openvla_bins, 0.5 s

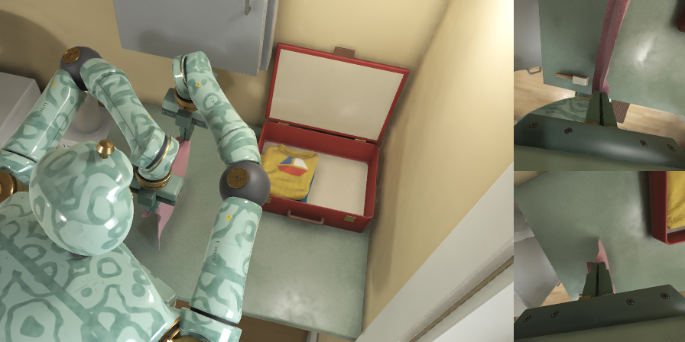R -172 -89 1154, -19 56 81, 95 32 0, 2. L -228 77 1036, -20 54 82, 95 32 2, 2. Base. Camera 1114, 8 -57 -81

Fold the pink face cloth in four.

131 132 132 128 129 127 0 132 132 132 128 130 127 0 128 128 128
